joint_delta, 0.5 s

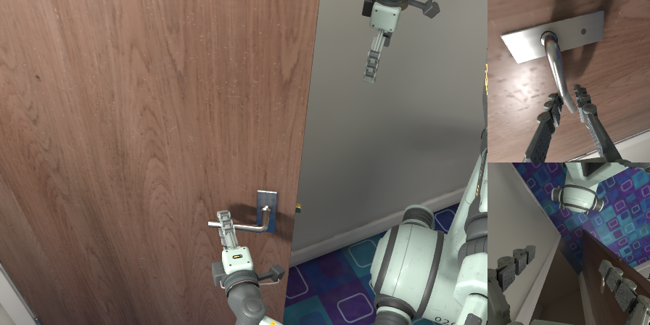R joints 163 11 -122 69 -22 109 -131, 406 -33 1223, 0 0 -100, 0 100 0, 116. L joints -53 97 57 93 -12 48 -169, 607 331 1017, 56 -81 -17, -6 17 -98, 22. Torso joints 252. Camera 312 942 2020, 24 -59 -77, -93 -37 0

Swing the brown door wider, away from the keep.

L518468501500479525508548
